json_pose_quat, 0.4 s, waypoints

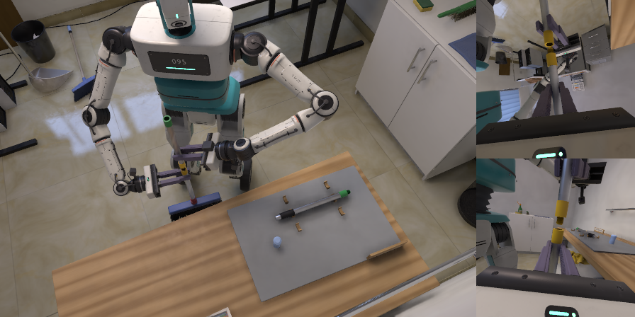R 362 8 51, -34 94 0, 94 34 0, 21. L 364 -1 210, -3 -94 -34, 100 -3 0, 20. Base. Camera 985 326 1309, -49 -8 -87, -12 99 -3
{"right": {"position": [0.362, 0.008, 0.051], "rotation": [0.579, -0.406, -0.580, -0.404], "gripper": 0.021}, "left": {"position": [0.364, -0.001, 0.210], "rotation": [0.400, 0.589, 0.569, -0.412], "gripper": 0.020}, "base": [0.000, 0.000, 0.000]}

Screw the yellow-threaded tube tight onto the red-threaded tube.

{"right": {"gripper": 0.000}, "left": {"position": [0.364, -0.001, 0.202], "rotation": [0.398, 0.590, 0.570, -0.411], "gripper": 0.000}}
